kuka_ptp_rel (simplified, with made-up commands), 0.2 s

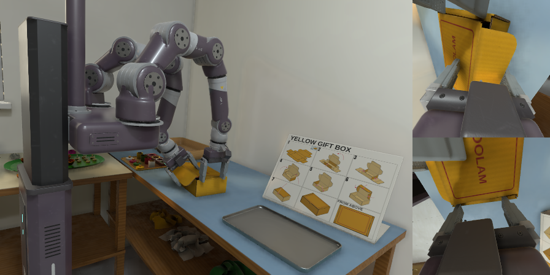R joints -8 36 45 82 23 16 -97, 426 -110 81, 2 11 -99, 99 -11 0, 90. L joints -42 47 41 105 27 -49 -81, 381 1 62, 61 -9 -79, -78 12 -61, 94. Torso joints 769. Base. Camera -280 -881 435, 64 75 -18, 77 -63 9

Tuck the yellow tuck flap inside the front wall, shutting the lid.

R: PTP_REL {A1 -0.01, A2 0.07, A3 -0.03, A4 -0.04, A5 -0.03, A6 0.02, A7 0.04}
R: GRIP(90.3)
L: PTP_REL {A1 2.33, A2 -4.05, A3 -3.11, A4 2.44, A5 -0.48, A6 7.38, A7 -3.01}
